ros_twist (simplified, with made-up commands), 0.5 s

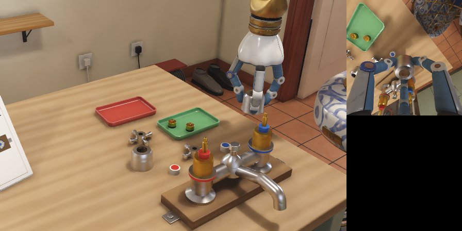R 417 -21 117, 1 1 -100, -43 90 0, 38, tips 0 -26 146, 23 13 146, -24 13 146. Camera 970 632 556, -42 -76 -50, -88 47 4

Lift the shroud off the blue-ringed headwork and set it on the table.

twist: {linear: {x: -0.017, y: -0.041, z: -0.167}, angular: {x: 0.00, y: 0.00, z: 0.00}}
gripper: {position: 0.023}
thumb: {thumb_x: 0.000, thumb_y: 0.000, thumb_z: 0.000}
index: {index_x: 0.000, index_y: 0.000, index_z: 0.000}
middle: {middle_x: -0.002, middle_y: 0.000, middle_z: 0.002}
